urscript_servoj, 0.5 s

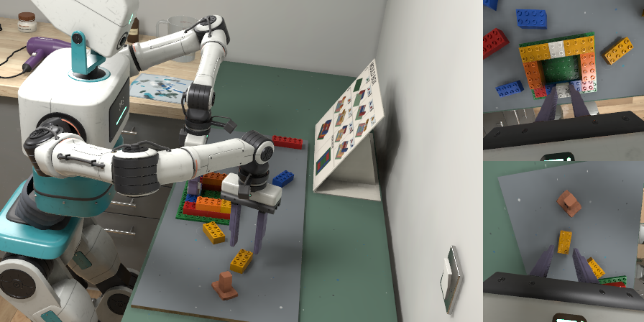R joints 113 40 -112 92 -73 83 -24, 498 -218 61, 0 0 -100, -95 31 0, 48. L joints 113 16 -102 112 -71 77 92, 340 13 56, -1 0 -100, 0 -100 0, 30. Torso joints 286. Base. Camera 517 -1508 1024, -3 87 -50, 99 9 9
servoj([1.9730, 0.6986, -1.9589, 1.6116, -1.2722, 1.4408, -0.4251]) # right
rq_move(159) # right
servoj([1.9694, 0.2788, -1.7829, 1.9548, -1.2382, 1.3451, 1.5981]) # left
rq_move(195) # left
set_torso([0.286])
set_base([0.000, 0.000, 0.0000])

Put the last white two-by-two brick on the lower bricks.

servoj([1.9722, 0.6987, -1.9588, 1.6098, -1.2719, 1.4413, -0.4267]) # right
servoj([1.9643, 0.2760, -1.7879, 1.9582, -1.2471, 1.3393, 1.6047]) # left
rq_move(214) # left
set_base([0.000, 0.000, 0.0001])
